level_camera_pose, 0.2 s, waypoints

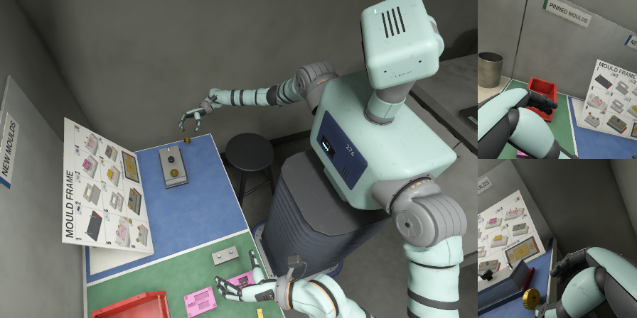R -177 851 775, -7 26 -96, -100 0 7, 40, tips 13 13 105, 20 66 105, 5 66 105. L 21 653 159, -49 44 75, 79 -15 60, 81, tips 13 10 103, 18 -89 104, 3 -89 105. Base. Camera 1682, 4 81 59, 100 -4 0
R456713444493526404400500507040t500500500i500500500m500500500 L505663290451544575579485560081t500500500i500500500m500500500 B500500500

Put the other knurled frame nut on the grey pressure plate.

R456714441495524403400500506040t500501500
